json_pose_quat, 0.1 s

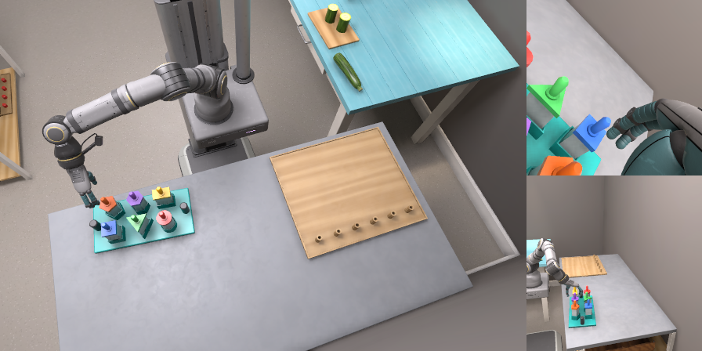R 338 -433 1012, 0 0 -100, 99 -11 0, 55, tips 13 5 104, 20 73 105, 5 73 105. Base. Camera 843 -123 1988, -38 17 -91, 33 94 4
{"arm": {"position": [0.338, -0.433, 1.012], "rotation": [0.001, -0.746, -0.666, -0.002], "gripper": 0.055, "thumb": [0.013, 0.005, 0.104], "index": [0.020, 0.073, 0.105], "middle": [0.005, 0.073, 0.105]}, "base": [0.000, 0.000, 0.000]}

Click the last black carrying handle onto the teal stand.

{"done": true}
